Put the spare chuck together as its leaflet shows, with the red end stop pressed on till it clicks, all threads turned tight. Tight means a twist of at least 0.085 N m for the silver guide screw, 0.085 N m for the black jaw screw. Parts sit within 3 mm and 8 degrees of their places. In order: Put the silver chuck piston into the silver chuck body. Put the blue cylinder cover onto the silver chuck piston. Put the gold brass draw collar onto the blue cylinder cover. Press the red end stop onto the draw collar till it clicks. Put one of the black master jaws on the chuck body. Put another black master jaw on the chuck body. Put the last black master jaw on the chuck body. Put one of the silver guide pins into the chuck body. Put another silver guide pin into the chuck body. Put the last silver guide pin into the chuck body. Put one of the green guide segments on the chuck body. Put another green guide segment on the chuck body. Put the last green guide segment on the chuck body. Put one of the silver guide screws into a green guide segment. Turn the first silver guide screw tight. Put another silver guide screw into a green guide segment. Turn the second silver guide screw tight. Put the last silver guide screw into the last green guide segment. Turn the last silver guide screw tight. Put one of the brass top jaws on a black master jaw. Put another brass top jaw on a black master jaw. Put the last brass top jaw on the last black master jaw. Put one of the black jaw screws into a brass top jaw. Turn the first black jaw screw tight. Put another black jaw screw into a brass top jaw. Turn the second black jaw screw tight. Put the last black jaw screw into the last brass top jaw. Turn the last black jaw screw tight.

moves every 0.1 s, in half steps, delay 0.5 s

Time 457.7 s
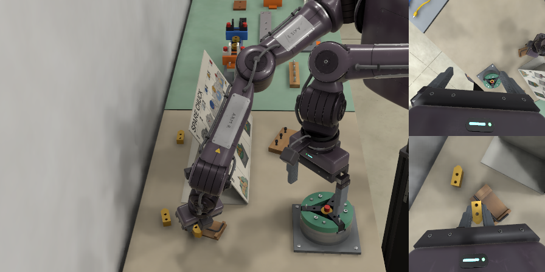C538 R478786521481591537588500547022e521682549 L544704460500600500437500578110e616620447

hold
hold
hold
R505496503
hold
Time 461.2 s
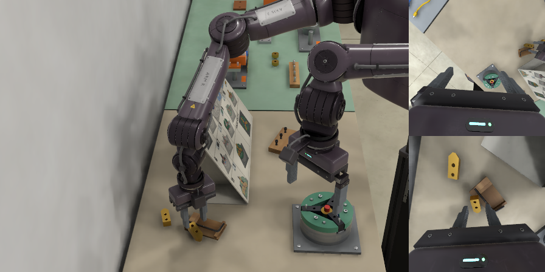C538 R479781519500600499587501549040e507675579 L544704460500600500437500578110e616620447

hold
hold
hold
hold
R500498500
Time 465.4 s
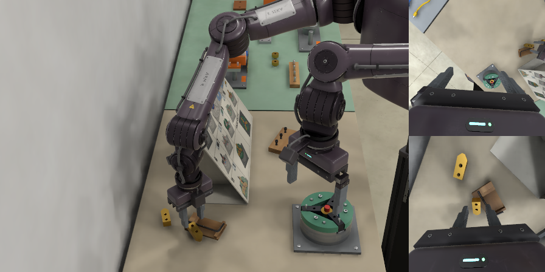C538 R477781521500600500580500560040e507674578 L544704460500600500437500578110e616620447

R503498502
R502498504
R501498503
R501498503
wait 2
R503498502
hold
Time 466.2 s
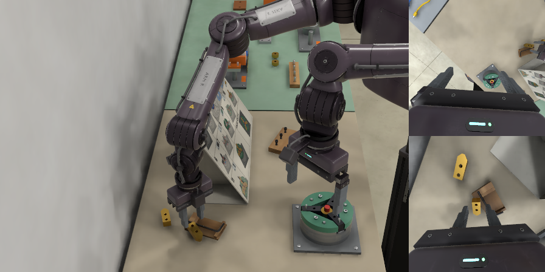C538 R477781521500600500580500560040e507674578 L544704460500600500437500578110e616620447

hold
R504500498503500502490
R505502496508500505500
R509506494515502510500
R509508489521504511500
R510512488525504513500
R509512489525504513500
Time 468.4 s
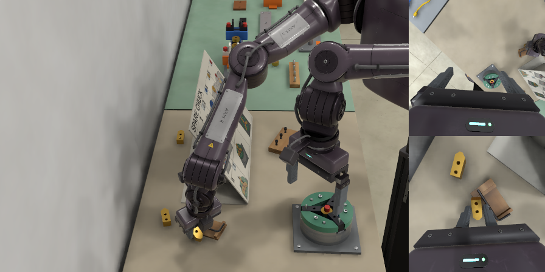C538 R478789518486595527583496556030e518682554 L544704460500600500437500578110e616620447

hold
R502492504
R502484504
R503472502
R509462501500498500500e490474501
R522456495498494499500
R537454490497488498500
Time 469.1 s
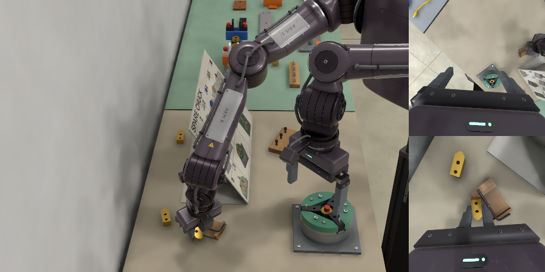C538 R479789518486595527583496556022e517682554 L544704460500600500437500578110e616620447

R560460484495482497500
R579468477493476496500
R591474473494472494500
R595474470493470493500
R598476473493470493500
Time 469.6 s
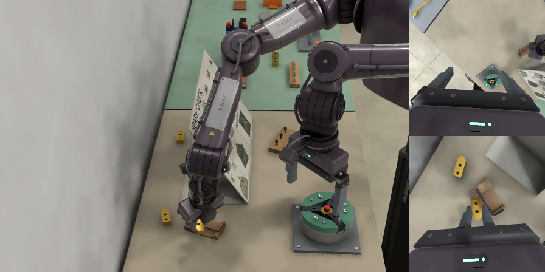C538 R483779517486596525580496560022e512674560 L544704460500600500437500578110e616620447

R599476478494470491500e500490496
R598476491494468491500e498488499
R596476506494468491500e496478502
R594478524495470490500e494470506
R594476534495470490500e492480516
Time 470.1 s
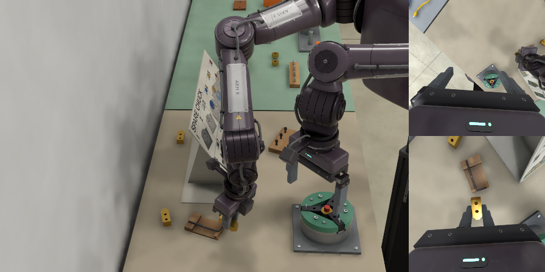C538 R507772509485598514561498579022e510669564 L544704460500600500437500578110e616620447

R595476541495470490500e493490519
R592478542495470490500
R583486541498472489500
R571492534498476492500
R553504524499484494500
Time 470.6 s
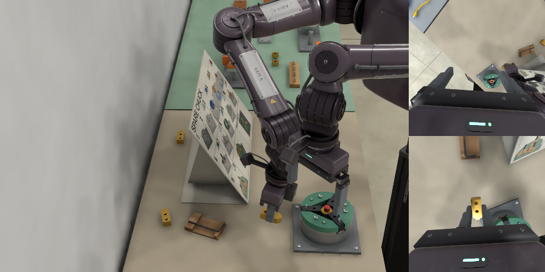C538 R533766511491600504534499594022e508664566 L544704460500600500437500578110e616620447

R537514516500490496500
R519516507
R505512503500498500500
R501506503
hold
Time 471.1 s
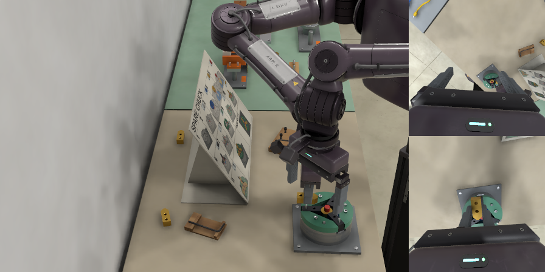C538 R554763521499600500511500599022e508665568 L544704460500600500437500578110e616620447

hold
hold
hold
hold
hold
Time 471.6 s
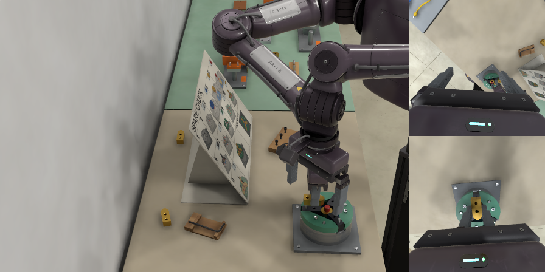C538 R556766522500600500509500600022e508667568 L544704460500600500437500578110e616620447

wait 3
R499500502
R499504502
R501506503
R502508501
R503508499
R503508499
R502508501
R502498501
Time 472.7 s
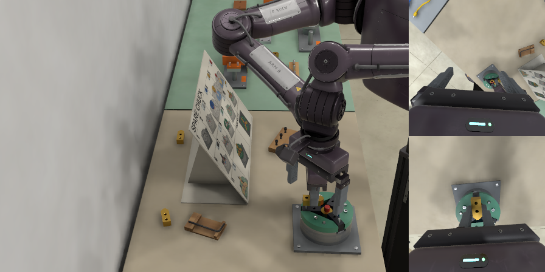C538 R556767522500600500509500600022e508667568 L544704460500600500437500578110e616620447

hold
hold
hold
hold
hold
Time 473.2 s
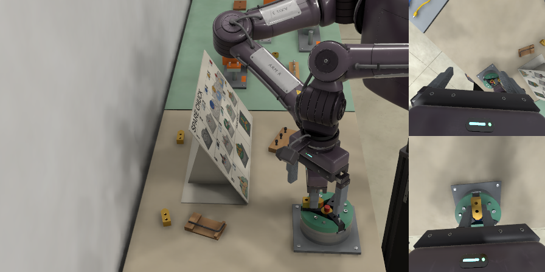C538 R556769522499600500509500600022e508668567 L544704461500600500437500578110e616620447

hold
hold
hold
hold
hold
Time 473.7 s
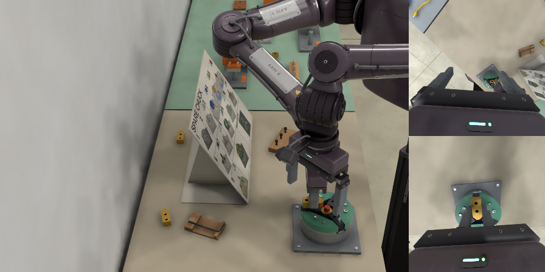C538 R556769522500600500509500600022e508668568 L544704460500600500437500578110e616620447

hold
R502494501
R502492501
R502494501498502499500
R503498502499502497500
R503504502
R502508501
R502508501
R502510501
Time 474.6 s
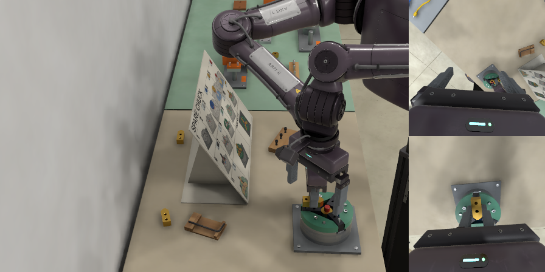C538 R556768521500600500509500600022e508668568 L544704460500600500437500578110e616620447

R502510501
R501508503
R501504503
hold
R502498501
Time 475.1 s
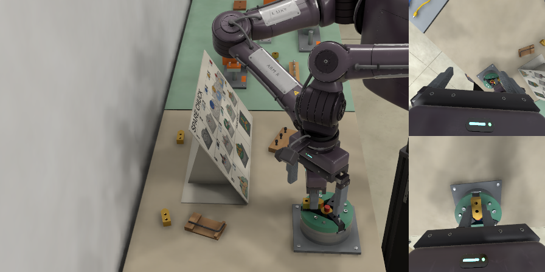C538 R556770521501600500510500600022e508669568 L544704460500600500437500578110e616620447

hold
hold
hold
hold
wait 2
R499500502500500500510
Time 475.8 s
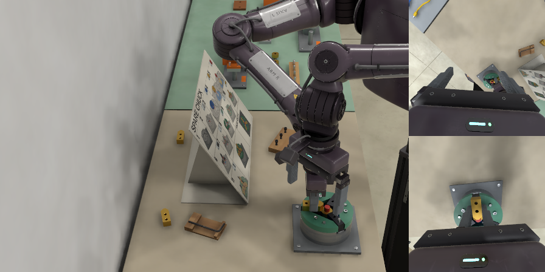C538 R556771522501600500510500600022e508670568 L544704460500600500437500578110e616620447

R499500502500500500508
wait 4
R503496502
R504490500
R502480501
R497472501500502500500
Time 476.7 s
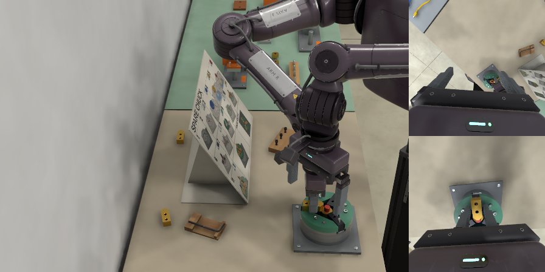C538 R555772522501600500510500600030e508670569 L544704460500600500437500578110e616620447

R485470498500508500510
R464476494500514500500
R443486489500520500500
R421498485500528500500
R408508484500534500500e494490527
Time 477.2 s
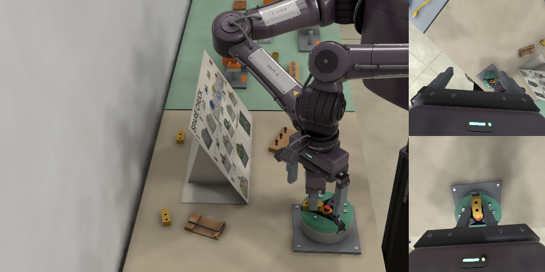C538 R555768522501600500510500599030e508668569 L544704460500600500437500578110e616620447

R402512483500536500500
R400512481499538502500
R400512481499538502500
R402512487502538501500
R402512494502538501500
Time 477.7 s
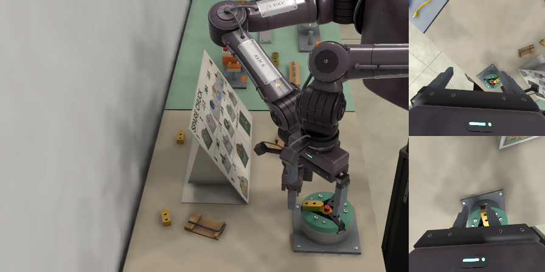C538 R537766518501600500533500595040e506664577 L544704460500600500437500578110e616620447

R403512507499536502500
R404512520499536502500
R406512532500538500500
R407510538500538500500e500504507
R408512541499536502500e501504506
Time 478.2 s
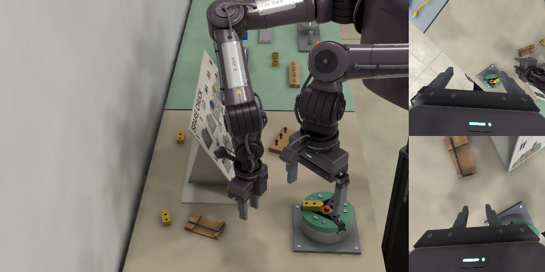C538 R508769515501600500564499576040e506666580 L544704460500600500437500578110e616620447

R408512541501536503500
R412514541502536501500
R418516535500534500500
R431518530499528502500
R453520522501520503500
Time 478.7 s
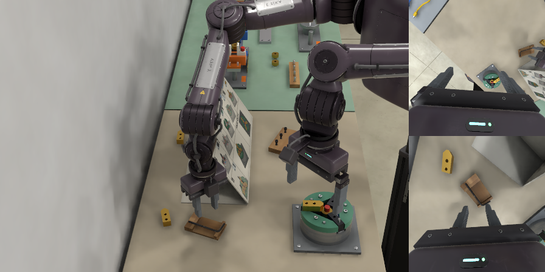C538 R484773522501600500586499552040e505667584 L544704461500600500437500578110e617620447

R474520514501512503500
R491516506
R501508503500502500500
hold
R504498500
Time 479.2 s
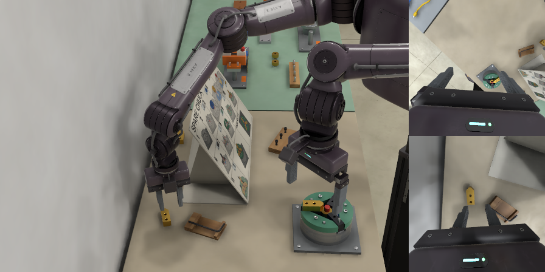C538 R461778533501600500597500523040e506672581 L544704460500600500437500578110e616620447

hold
hold
hold
hold
R506496502
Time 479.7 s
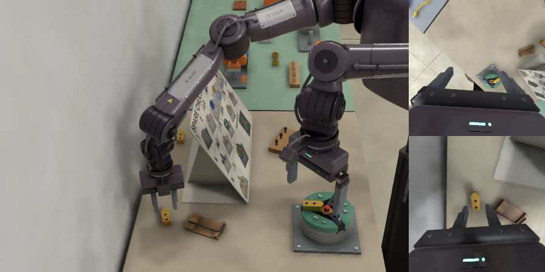C538 R458782534500600500598500519040e508675578 L544704460500600500437500578110e617620447

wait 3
R504502500
R503508499
R503518499
R502526501500498500500
R503530502
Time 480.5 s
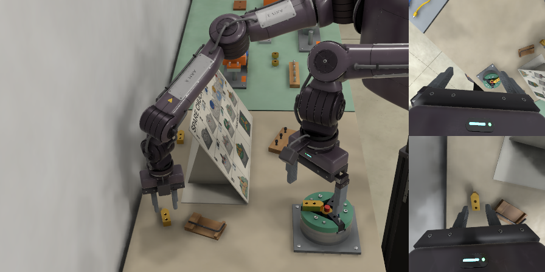C538 R458782534500600500598500519040e507675578 L544704461500600500437500578110e616620447

R503528502
R504520500
R506510502
R505504503
hold
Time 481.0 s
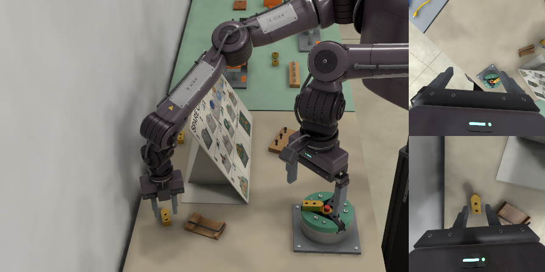C538 R458788534501600500598499520040e509680573 L544704460500600500437500578110e616620447

hold
R506496502500500500460
hold
hold
hold
